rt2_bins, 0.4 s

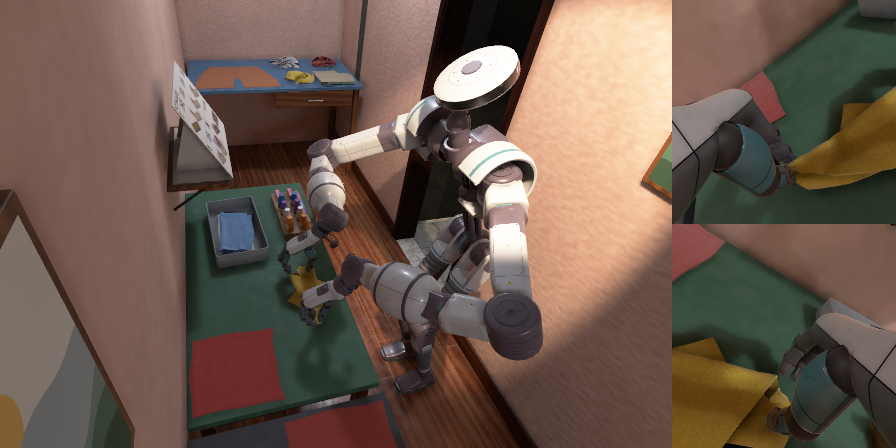R 615 -9 44, 1 0 -100, 98 -21 1, 50, tips 21 22 153, 30 92 154, 6 92 154. L 613 238 57, 1 0 -100, -100 9 -1, 0, tips 21 -44 154, 32 -63 155, 6 -64 154. Base. Camera 861 1038 1110, -27 -74 -62, -96 29 7

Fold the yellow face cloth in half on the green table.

0 128 128 130 128 128 128 146 128 128 128 128 128 128 128 128 128 128 128 128 128 128 128 255 128 128 128 128 128 128 128 128 128 128 128 128
